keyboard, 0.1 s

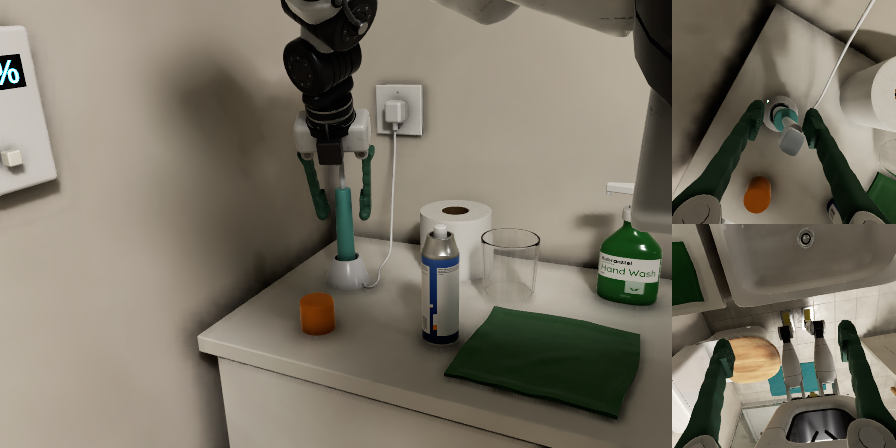R 508 17 374, 0 100 0, 87 0 -48, 124. L -5 284 893, 6 91 41, 99 0 -16, 48. Camera 408, -2 33 94, 100 6 0

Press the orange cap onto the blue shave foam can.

L> a6 f3 s19 k2 z8
